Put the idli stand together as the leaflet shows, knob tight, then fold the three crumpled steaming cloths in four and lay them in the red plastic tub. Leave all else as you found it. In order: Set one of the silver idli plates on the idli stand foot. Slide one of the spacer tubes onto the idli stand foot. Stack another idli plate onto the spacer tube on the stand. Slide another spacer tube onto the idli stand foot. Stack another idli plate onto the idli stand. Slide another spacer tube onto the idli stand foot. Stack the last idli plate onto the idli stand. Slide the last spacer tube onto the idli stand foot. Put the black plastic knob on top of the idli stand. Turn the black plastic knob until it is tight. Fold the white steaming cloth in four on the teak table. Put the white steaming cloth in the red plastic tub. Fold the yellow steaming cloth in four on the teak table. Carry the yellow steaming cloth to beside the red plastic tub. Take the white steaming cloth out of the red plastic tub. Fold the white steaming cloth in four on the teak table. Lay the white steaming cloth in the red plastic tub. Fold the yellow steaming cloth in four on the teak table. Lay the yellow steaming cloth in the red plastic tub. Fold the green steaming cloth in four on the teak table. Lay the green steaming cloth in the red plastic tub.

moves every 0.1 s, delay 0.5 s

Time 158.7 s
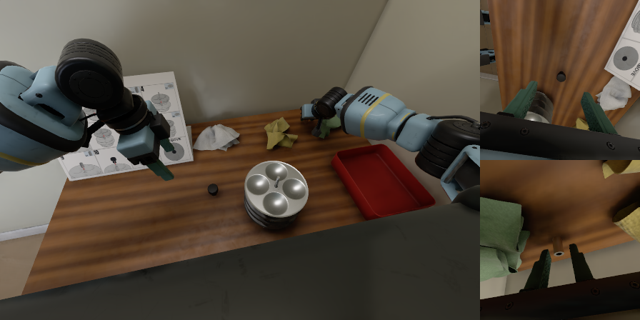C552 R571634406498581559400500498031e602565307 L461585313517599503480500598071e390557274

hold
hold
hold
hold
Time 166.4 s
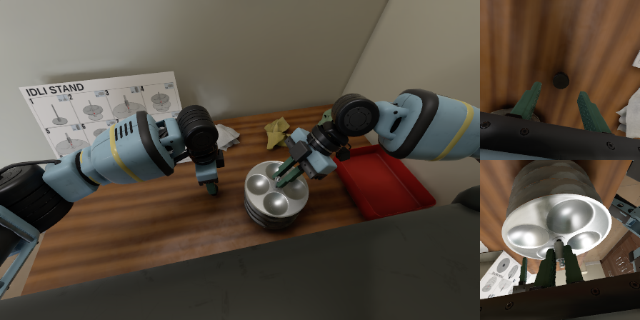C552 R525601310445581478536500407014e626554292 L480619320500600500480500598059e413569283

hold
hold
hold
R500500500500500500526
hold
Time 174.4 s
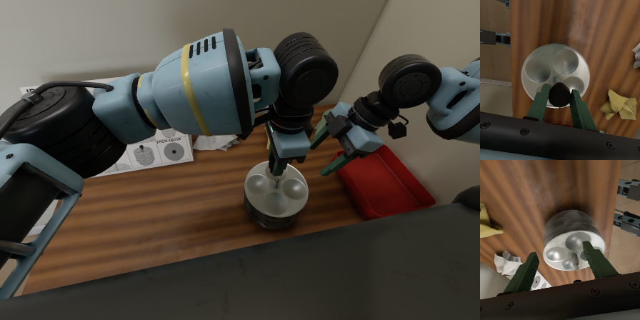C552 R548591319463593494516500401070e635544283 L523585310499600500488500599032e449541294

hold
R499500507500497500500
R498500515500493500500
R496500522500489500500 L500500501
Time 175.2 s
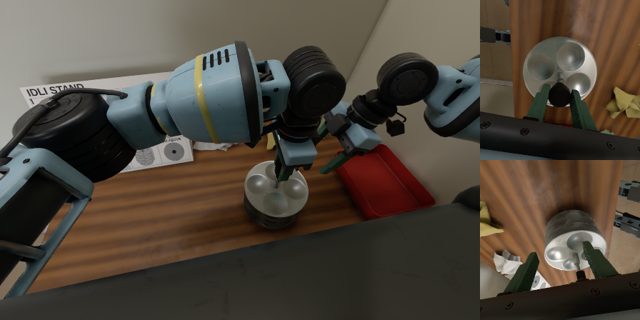C552 R548590323463593492521500402070e633545285 L525588310500600500488500599032e450543294

R495499531500484500500
R496500531500485501500
R496500530500485501500
R497500528500486500500
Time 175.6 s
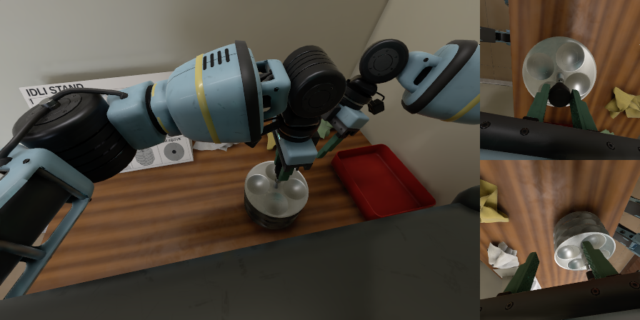C552 R546590335465592484542500409070e625545295 L525588309500600500488500599032e450543294

R497500524500488500500
R497500519501491500500
R498500513501493500500
R500500507
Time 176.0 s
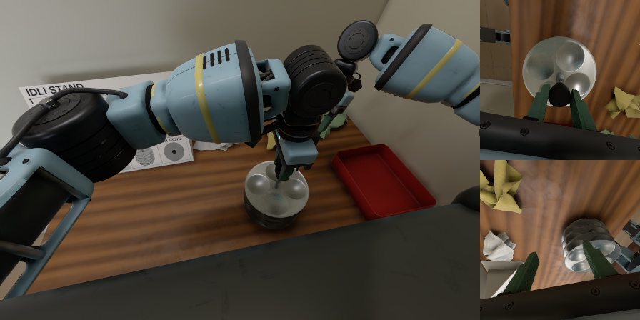C552 R544590348469591474563500422070e613546305 L525587309500600500488500599032e450543294

hold
R500500500
hold
hold
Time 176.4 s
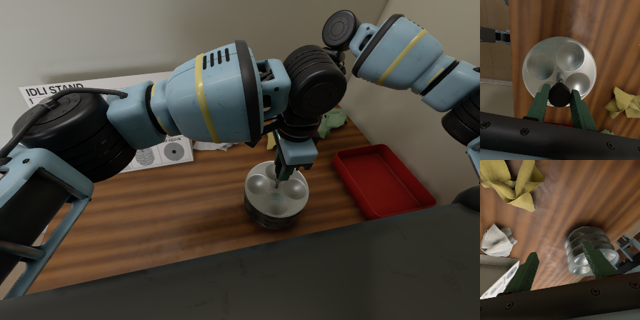C552 R542590357473591470574500433070e603546311 L525587309500600500488500599032e450543294

hold
L499501500
hold
L499502501
L499502501
L499502500
L500502500
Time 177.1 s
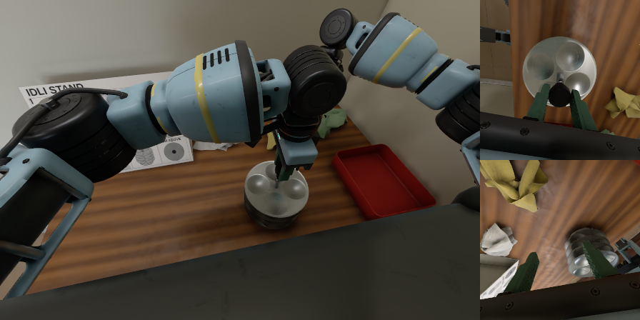C552 R542590358473591470575500433070e602546311 L525587309500600500488500599032e450543294

L500502500
L500502500
L500502500
L500502500
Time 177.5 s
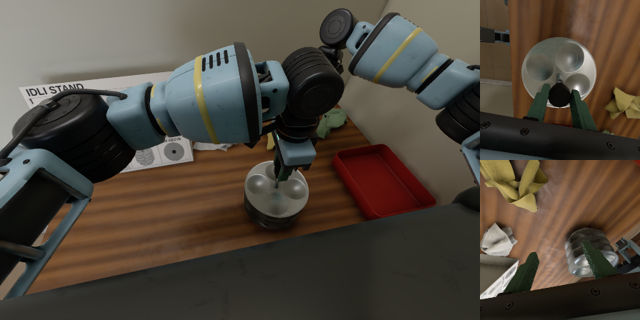C552 R542590358473591470575500433070e602546311 L525588310500600500488500599032e450543294

L500502500
L500502500
L500502500
L500502500
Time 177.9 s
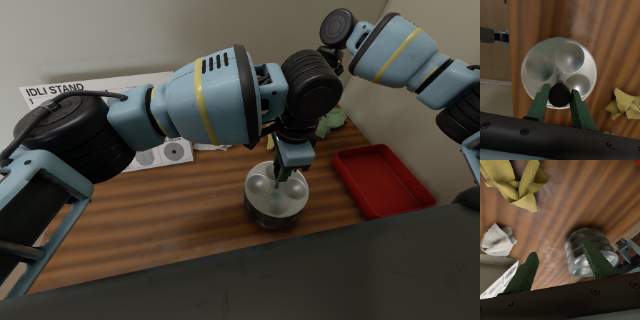C552 R542590358473591470575500433070e602546311 L525589310500600500488500599032e450544294

L500502500
L500502500
L500502500
hold
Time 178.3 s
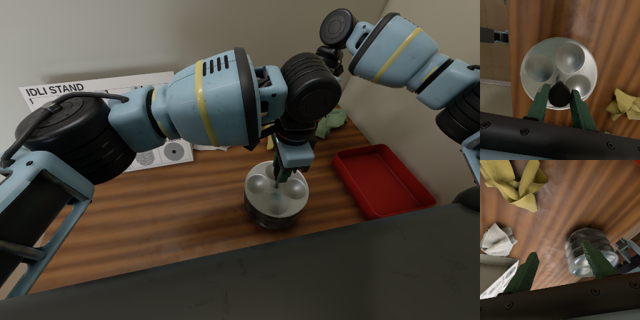C552 R542590358473591470575500433070e602546311 L525590310500600500488500599032e450544294

L500501500
hold
hold
hold
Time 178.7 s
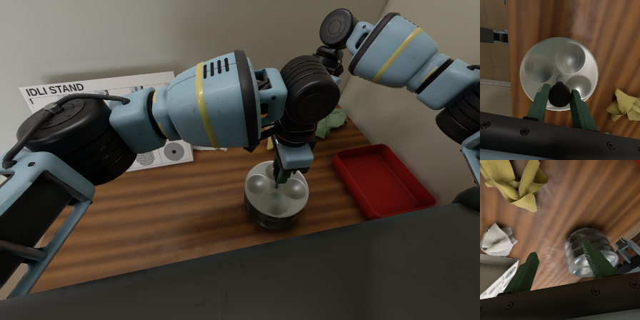C552 R542590358473591470575500433070e602546311 L525591310500600500488500599032e450545294

hold
L500500500
L500501500
hold
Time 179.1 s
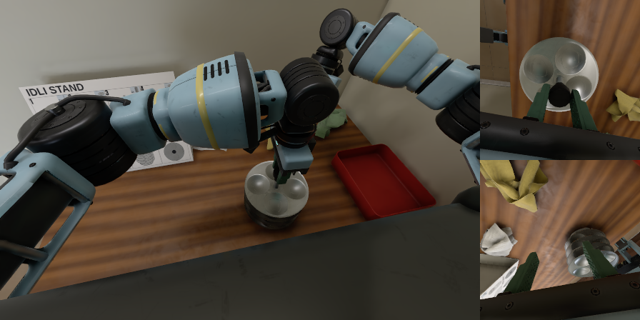C552 R542590358473591470575500433070e602546311 L525591310500600500488500599032e450545294

L500501500
L500502500
hold
L500500500
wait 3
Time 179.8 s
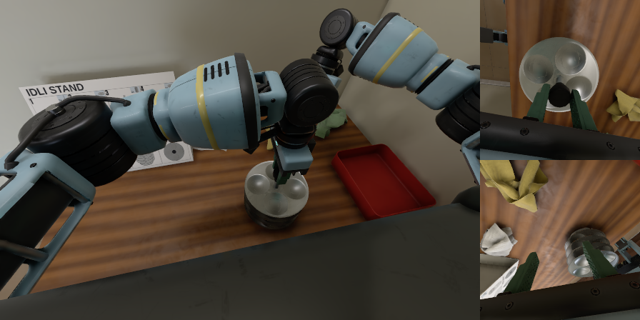C552 R542590358473591470575500433070e602546311 L525592310500600500488500599032e450545294

hold
hold
L500500500500500500504
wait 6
L500500500500502500500
L500500500500507501500
L500500500500512501500
L500500500500515500500
L500500499500515500500
L500500499500515500500
L500500499500515500500
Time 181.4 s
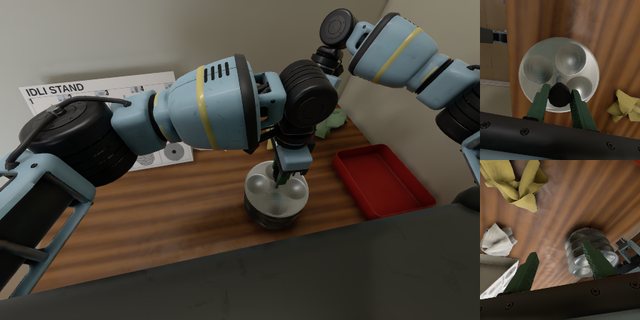C552 R542590358473591470575500433070e602546311 L525592310500600500491500600033e450545294

L500500500500515500500
L500500500500516500500
L500500500500515500500
L500500499500515500500
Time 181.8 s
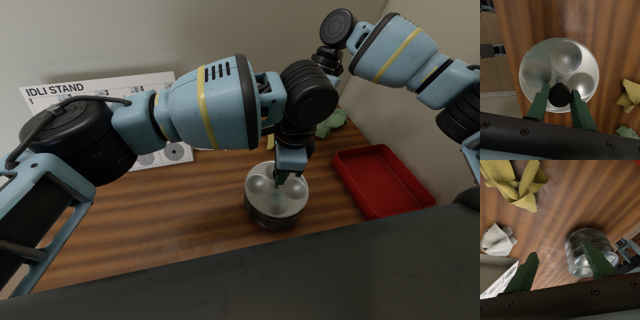C552 R542590357473591470575500433070e602546311 L525592310500600500513500599033e450545294

L500500500500515500500
L500500500500515501500
L500500500500515501500
L500500500500515500500
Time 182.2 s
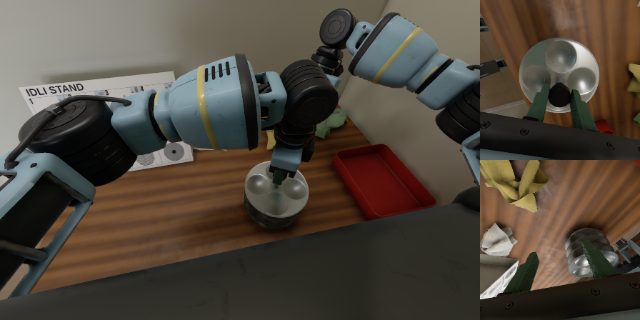C552 R542590357473591470575500433070e602546311 L525592310500600500536500593033e450545294

L500500499499515500500
L500500499499515500500
L500500499500515500500
L500500500500514501500
